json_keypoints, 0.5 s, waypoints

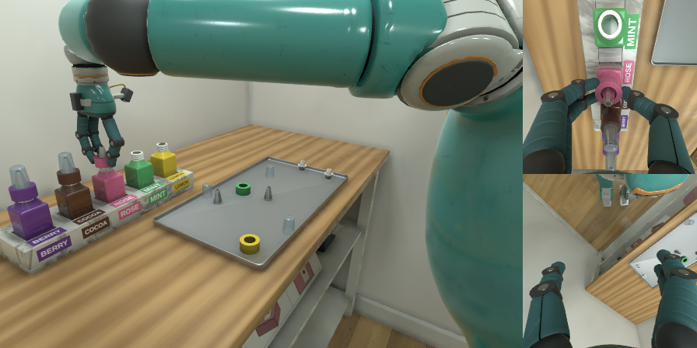R 293 -84 1162, 0 0 -100, 0 100 0, 126, tips 0 -75 146, 12 74 147, -12 74 147. L 444 631 933, 0 0 -100, -78 -63 0, 27, tips 0 22 145, 12 -22 146, -12 -22 146. Base. Camera -246 528 1170, 87 -30 -39, -31 -95 3
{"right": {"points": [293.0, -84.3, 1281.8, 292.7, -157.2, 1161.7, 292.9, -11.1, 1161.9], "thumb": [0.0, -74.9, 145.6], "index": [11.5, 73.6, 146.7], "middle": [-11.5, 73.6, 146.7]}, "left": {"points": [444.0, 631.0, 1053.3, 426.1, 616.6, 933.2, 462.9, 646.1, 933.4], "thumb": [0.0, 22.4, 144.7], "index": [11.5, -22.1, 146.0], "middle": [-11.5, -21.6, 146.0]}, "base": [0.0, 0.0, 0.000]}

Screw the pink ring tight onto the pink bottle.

{"right": {"points": [292.2, -84.2, 1281.4, 292.2, -157.1, 1161.2, 292.4, -11.0, 1161.5]}, "left": {"points": [444.8, 632.5, 1051.3, 429.5, 627.0, 931.2, 460.7, 639.5, 931.4], "thumb": [0.0, 20.4, 144.2], "index": [11.5, -20.7, 145.5], "middle": [-11.5, -20.2, 145.6]}, "base": [0.4, 0.1, -0.001]}
